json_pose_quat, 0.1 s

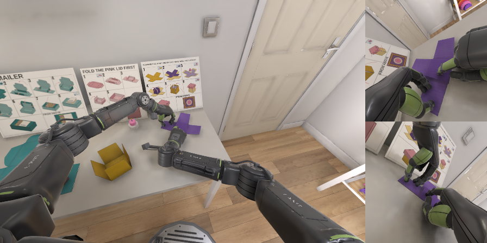R 530 84 786, 42 -6 -91, 90 -14 42, 0, tips 32 78 94, 29 111 121, 6 40 64, -10 37 59, -22 37 54. L 612 147 816, 1 -1 -100, -59 81 -1, 23, tips 15 -28 124, 24 -66 126, 6 -66 126, -10 -40 66, -21 -39 59. Base. Head 6 46. Camera 101 9 1372, 69 7 -72, 10 -99 0
{"right": {"position": [0.530, 0.084, 0.786], "rotation": [0.161, 0.742, 0.635, 0.143], "gripper": 0.000, "thumb": [0.032, 0.078, 0.094], "index": [0.029, 0.111, 0.121], "middle": [0.006, 0.040, 0.064], "ring": [-0.010, 0.037, 0.059], "little": [-0.022, 0.037, 0.054]}, "left": {"position": [0.612, 0.147, 0.816], "rotation": [0.003, -0.309, 0.951, -0.004], "gripper": 0.023, "thumb": [0.015, -0.028, 0.124], "index": [0.024, -0.066, 0.126], "middle": [0.006, -0.066, 0.126], "ring": [-0.010, -0.040, 0.066], "little": [-0.021, -0.039, 0.059]}, "base": [0.000, 0.000, 0.000], "head": [0.103, 0.803]}

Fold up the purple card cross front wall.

{"right": {"position": [0.532, 0.084, 0.781], "rotation": [0.160, 0.742, 0.636, 0.141], "index": [0.029, 0.110, 0.121], "ring": [-0.010, 0.037, 0.058], "little": [-0.022, 0.037, 0.055]}, "left": {"position": [0.609, 0.149, 0.820], "rotation": [0.000, -0.308, 0.951, 0.002], "gripper": 0.038, "thumb": [0.014, -0.018, 0.125], "index": [0.025, -0.073, 0.127], "middle": [0.006, -0.068, 0.127], "little": [-0.021, -0.040, 0.060]}}
